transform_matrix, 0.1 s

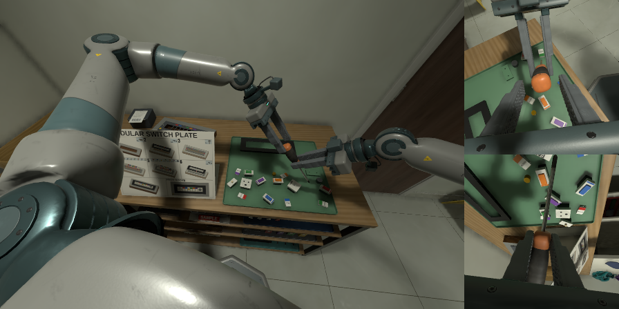R 547 -13 202, 0 70 -71, -100 0 0, 26. L 546 50 273, 0 -66 -75, -100 0 0, 56. Base. Head 27 50. Camera 125 35 670, 57 29 -77, 45 -89 0
right matrix: 0.001 -1.000 -0.001 0.547 -0.710 -0.001 0.704 -0.013 -0.704 0.000 -0.710 0.202; gripper: 0.026
left matrix: -0.001 -1.000 -0.003 0.546 -0.747 0.003 -0.664 0.050 0.664 0.001 -0.747 0.273; gripper: 0.056
base: 0.000 0.000 0.000
head: 0.471 0.871

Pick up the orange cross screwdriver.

right matrix: 0.001 -1.000 -0.001 0.547 -0.709 -0.001 0.705 -0.013 -0.705 0.000 -0.709 0.203; gripper: 0.000
left matrix: -0.002 -1.000 0.000 0.547 -0.742 0.001 -0.670 0.021 0.670 -0.001 -0.742 0.241
